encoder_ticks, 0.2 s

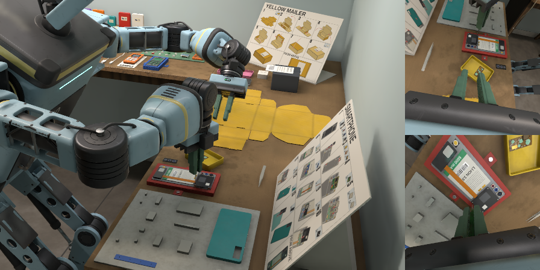R joints 117 17 -84 92 -94 95 106, 511 -34 72, 0 0 -100, 52 85 0, 8. L joints 111 55 -78 97 -57 68 -59, 529 181 126, -4 -72 -70, -100 6 -1, 20. Torso joints 347. Base. Camera 728 -940 676, -19 86 -48, 97 24 4
3376,2243,1093,3096,976,3126,3255,8,3316,2675,1163,3150,1398,2820,1377,20,347,0,0,2048

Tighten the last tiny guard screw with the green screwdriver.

3373,2242,1101,3096,972,3134,3494,0,3316,2675,1163,3149,1398,2820,1376,20,347,0,0,2048
